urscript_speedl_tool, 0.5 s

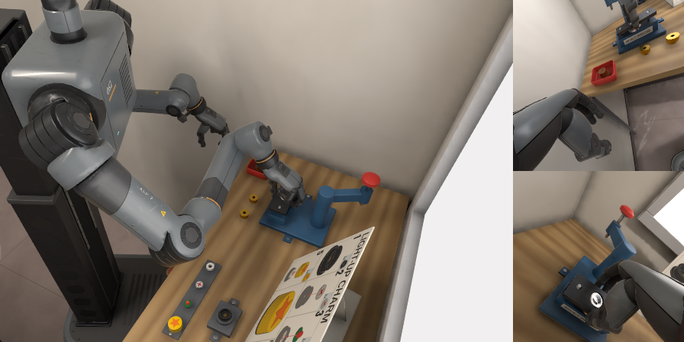R 137 862 754, 0 100 0, 91 0 -42, 43, tips 16 16 124, 26 76 124, 6 76 124, -14 43 56. L -90 888 994, -10 99 -1, -99 -11 -7, 40, tips 17 -18 123, 26 -75 124, 6 -75 125, -13 -40 67. Base. Camera 932, 5 71 70, 100 -6 0

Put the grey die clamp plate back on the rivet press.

speedl(in_tool([0.001, 0.000, 0.027, 0.00, 0.00, 0.00]), a=5) # right
rq_move(179) # right
set_thumb([0.000, 0.000, 0.000]) # right
set_index([0.000, 0.000, 0.000]) # right
set_middle([0.000, 0.000, 0.000]) # right
set_ring([0.000, 0.000, 0.000]) # right
speedl(in_tool([0.000, 0.000, 0.000, 0.00, 0.00, 0.00]), a=5) # left
rq_move(147) # left
set_thumb([0.000, 0.000, 0.000]) # left
set_index([0.000, 0.000, 0.000]) # left
set_middle([0.000, 0.000, 0.000]) # left
set_ring([0.000, 0.000, 0.000]) # left
set_base([0.000, 0.000, 0.000])
